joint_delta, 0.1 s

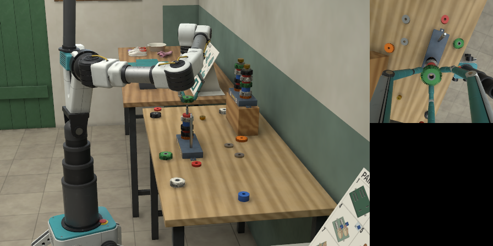R joints 100 54 -78 108 -82 105 83, 464 -203 220, 0 0 -100, -88 47 0, 51, tips 0 -32 199, 28 17 199, -28 16 199. Torso joints 300. Base. Camera -484 -2219 917, 40 85 -34, 91 -42 0

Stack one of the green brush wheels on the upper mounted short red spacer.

R488503496507490488501485t500518496i475486493m525487492 B500500500
